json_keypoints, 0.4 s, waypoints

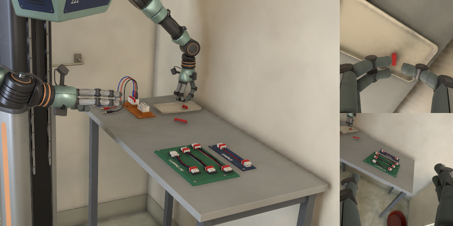R 246 -132 280, 47 83 -29, 84 -32 45, 126, tips 0 -75 146, 12 74 147, -12 74 147. L 156 695 37, 0 0 -100, 23 97 0, 14, tips 0 16 129, 12 -15 131, -12 -15 131. Base. Camera 930 -1233 736, -38 86 -34, 90 42 6
{"right": {"points": [189.2, -232.0, 314.6, 184.9, -109.0, 246.9, 306.9, -155.4, 312.5], "thumb": [0.0, -74.9, 145.6], "index": [11.5, 73.6, 146.7], "middle": [-11.5, 73.6, 146.7]}, "left": {"points": [155.8, 694.5, 156.6, 160.0, 711.3, 36.6, 152.1, 678.0, 36.6], "thumb": [0.0, 16.3, 129.3], "index": [11.5, -14.8, 131.1], "middle": [-11.5, -15.3, 131.2]}, "base": [0.0, 0.0, 0.000]}

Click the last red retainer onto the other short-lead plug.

{"right": {"points": [189.1, -232.4, 314.5, 184.8, -109.3, 247.0, 306.8, -155.8, 312.5]}, "left": {"points": [155.6, 689.6, 132.8, 159.9, 705.7, 12.7, 151.4, 672.6, 12.8], "thumb": [0.0, 15.6, 129.4], "index": [11.5, -14.2, 131.1], "middle": [-11.5, -14.5, 131.1]}, "base": [-0.1, -0.2, 0.000]}
